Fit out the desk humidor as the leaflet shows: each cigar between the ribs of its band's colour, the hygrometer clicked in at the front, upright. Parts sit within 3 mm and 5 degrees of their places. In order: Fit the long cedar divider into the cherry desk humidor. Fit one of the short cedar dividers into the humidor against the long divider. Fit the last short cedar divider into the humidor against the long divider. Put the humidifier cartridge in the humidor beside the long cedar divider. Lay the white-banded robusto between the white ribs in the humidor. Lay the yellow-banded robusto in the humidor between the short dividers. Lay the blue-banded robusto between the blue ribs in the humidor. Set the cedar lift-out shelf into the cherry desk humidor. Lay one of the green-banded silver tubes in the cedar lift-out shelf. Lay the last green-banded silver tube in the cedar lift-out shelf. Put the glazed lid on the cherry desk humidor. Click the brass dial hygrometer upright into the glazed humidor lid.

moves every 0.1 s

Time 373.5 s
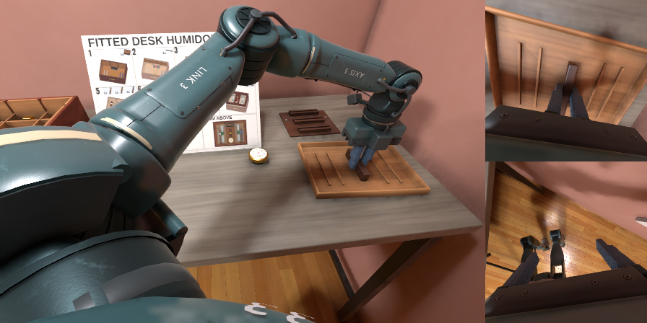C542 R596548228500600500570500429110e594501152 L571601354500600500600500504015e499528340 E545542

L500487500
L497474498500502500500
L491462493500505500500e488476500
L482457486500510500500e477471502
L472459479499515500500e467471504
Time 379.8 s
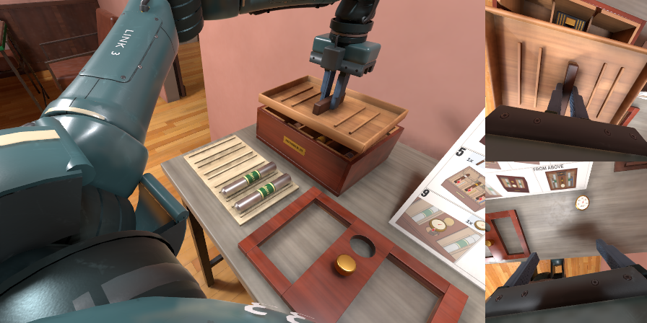C542 R596548228500600500570500429110e594501152 L547565366499600499564500423015e474514345 E545542

L514516538501505499500e524512500
L510519526501504499500
L505517514
L502512504
L500507500
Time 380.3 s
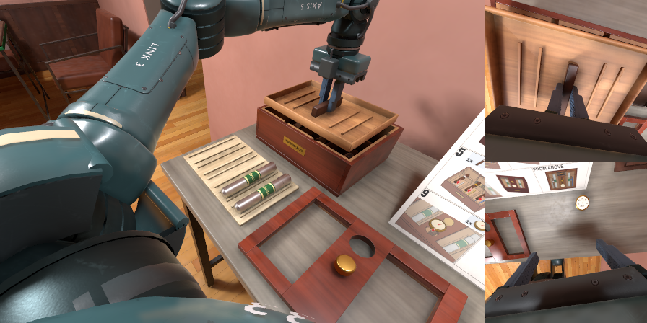C542 R596548228500600500570500429110e594501152 L551573375500600500560500420015e481520345 E545542

hold
hold
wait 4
L501499499
hold
hold
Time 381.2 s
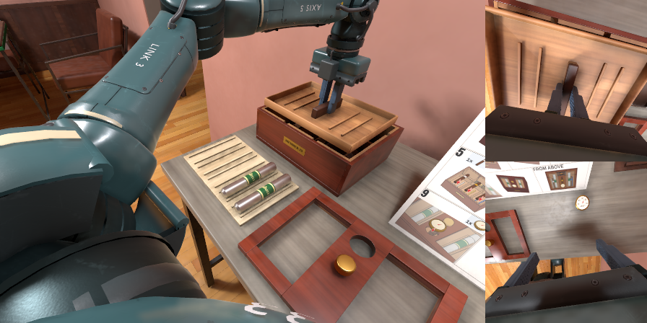C542 R596548228500600500570500429110e594501152 L551573375500600500560500420015e481520345 E545542

L500499500
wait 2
L502502501
L504505501
L504508501
L502509501
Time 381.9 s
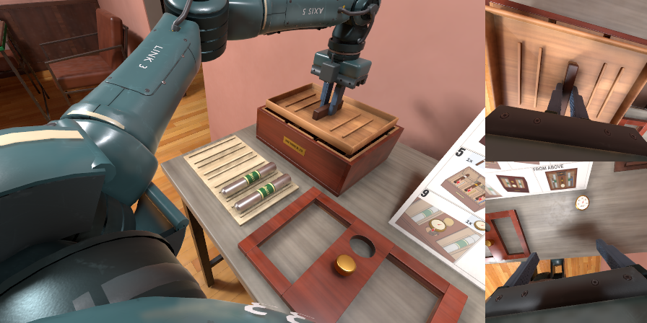C542 R596548228500600500570500429110e594501152 L552575375500600500560500420015e483521345 E545542

L500513501
L500517500
L500519499
L500519499
L500515500
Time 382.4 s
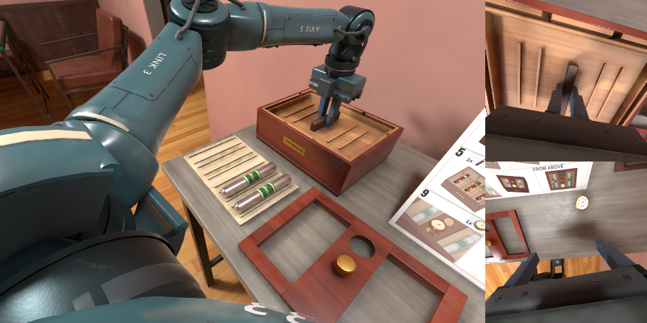C542 R596548228500600500570500429110e594501152 L552584375500600500560500420015e482525346 E545542

L500510501
hold
L499501500
hold
hold
L500501500500500500522
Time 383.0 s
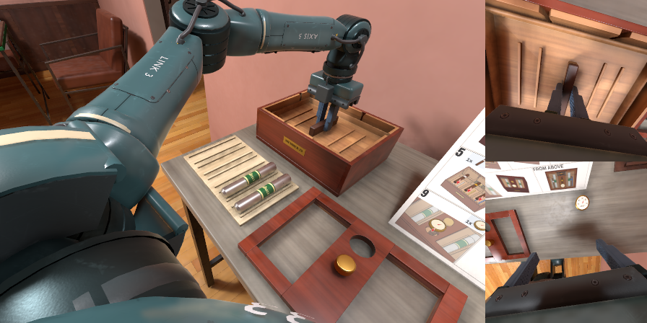C542 R596548228500600500570500429110e594501152 L552586375500600500560500420017e482526346 E545542

hold
hold
hold
hold
hold
L500495500
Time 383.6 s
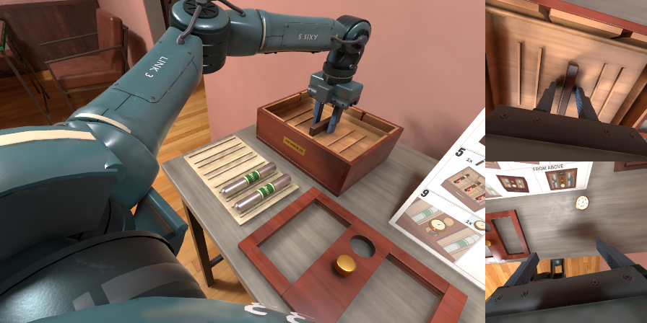C542 R596548228500600500570500429110e594501152 L552587375500600500560500420037e482526346 E545542

L500486500
L500473499
L498461498
L489463491
L474477481
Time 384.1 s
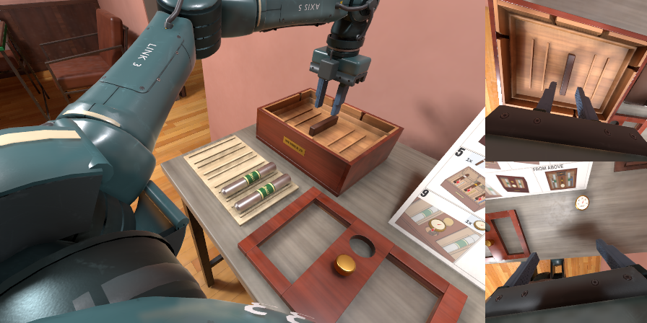C542 R596548228500600500570500429110e594501152 L549572373500600500560500420037e480520345 E545542

L461494473e451489504
L457504469
L456510468
L456512468
L456513469
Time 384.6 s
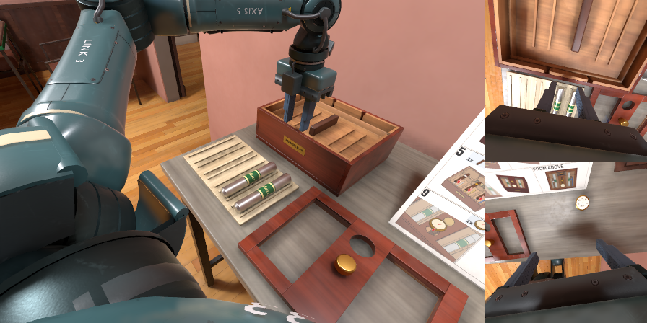C542 R596548228500600500570500429110e594501152 L529573359501600501560500420037e454518347 E545542

L456514469499501500500
L457516469e456514493
L457517469e457514490
L463521474e465519491
L472525481e475520493
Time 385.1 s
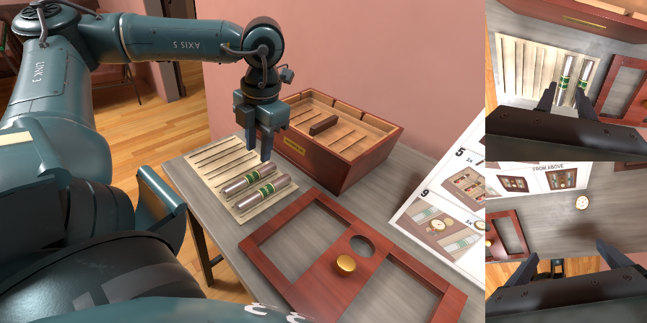C542 R596548228500600500570500429110e595501152 L506583342501600501559500419037e431527343 E545542

L483524489e485513495
L492519495500500501500e493506498
L498511499e501504501
L500505500e501501501
hold
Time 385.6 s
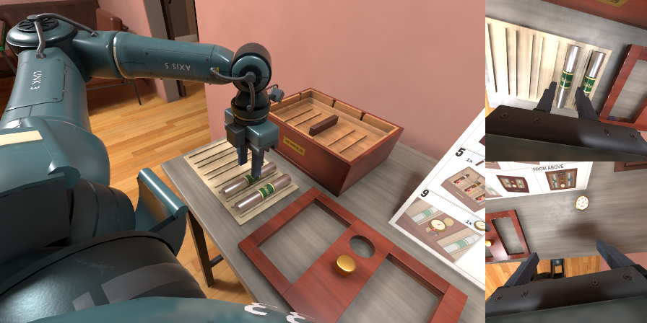C542 R596548228500600500570500429110e594501152 L503590340500600500559500419037e427531342 E545542

hold
hold
hold
L500506500
L500513499
L500518499
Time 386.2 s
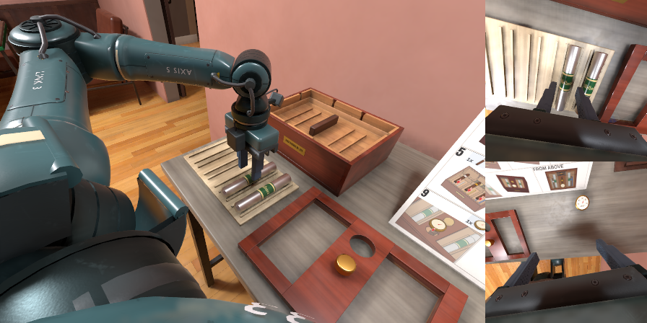C542 R596548228500600500570500429110e594501152 L503594340500600500559500419037e427531342 E545542

L500519499
L500515500
L500510500
hold
hold
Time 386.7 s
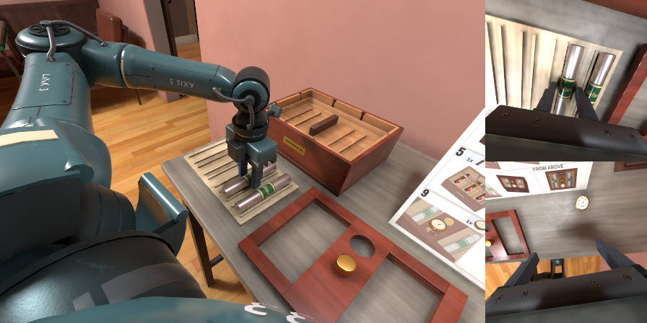C542 R596548228500600500570500429110e594501152 L503599340500600500559500419037e428533343 E545542

L500500500
hold
L500500500500500500497
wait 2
L500500500500500500497
hold
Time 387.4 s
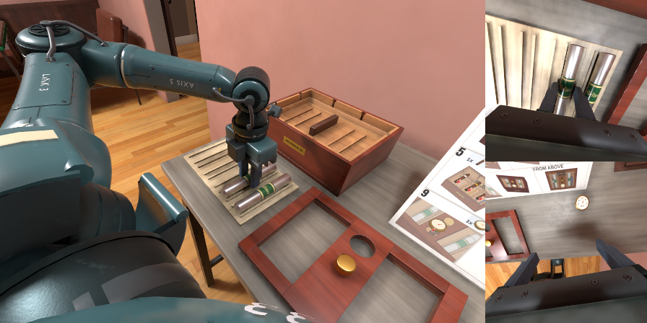C542 R596548228500600500570500429110e594501152 L503599340500600500559500419031e428533343 E545542

L500500500500500500497
hold
L500500500500500500497
hold
L500500500500500500497
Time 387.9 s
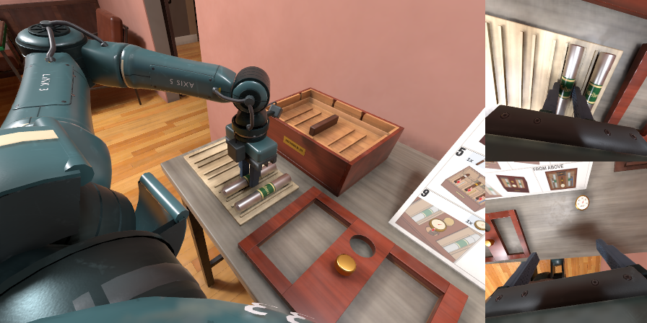C542 R596548228500600500570500429110e594501152 L503599340500600500559500419023e428533343 E545542

hold
L500500500500500500497
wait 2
L500499500
L500491500
L500481500
L501468501
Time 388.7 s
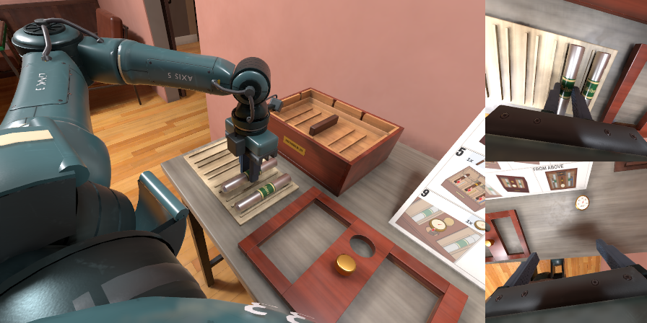C542 R596548228500600500570500429110e594501152 L503594340500600500559500419022e428532342 E545542

L504457505
L510451512e510481501
L516453520e518477503
L524462530e526477505
L530474538e534481507
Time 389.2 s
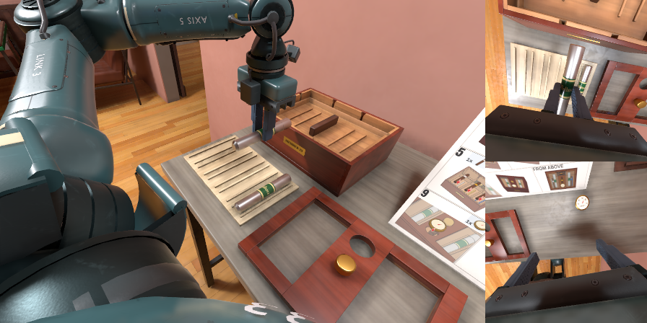C542 R596548228500600500570500429110e595501152 L511572350500600500559500419022e434523343 E545542

L534485543e539485508
L536493545e542487507
L536497546
L536498546
L536498546500499500500
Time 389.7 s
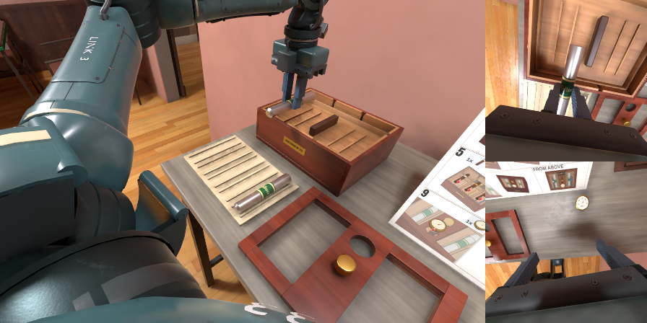C542 R596548228500600500570500429110e594501152 L529568374500600499559500419022e457517347 E545542

L535499545
L531505539
L524511531
L513515519
L504514508
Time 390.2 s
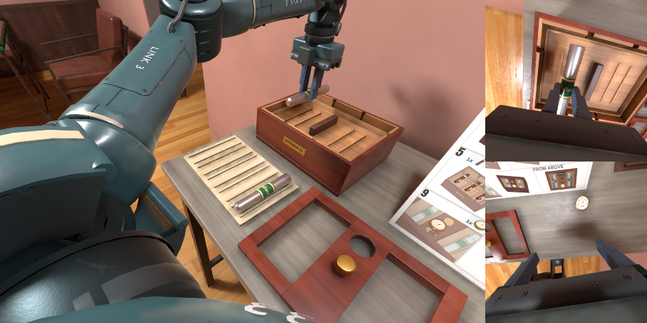C542 R596548228500600500570500429110e594501152 L542571389500600499560499420022e480521346 E545542

L500509502
L500504501
L500501500501500500500
L500501500
hold
hold
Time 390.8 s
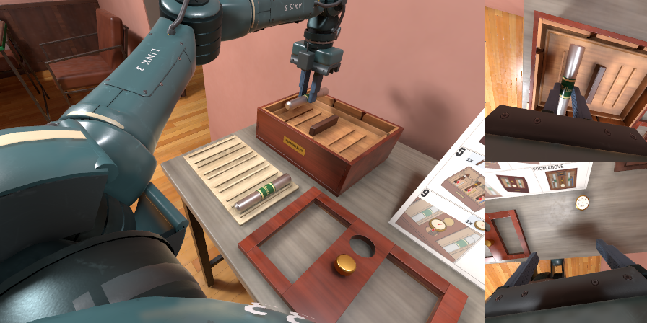C542 R596548228500600500570500429110e594501152 L542573389500600500560500420022e480522346 E545542

hold
L499509500
L499518501
L499525501500499499500
L500525501
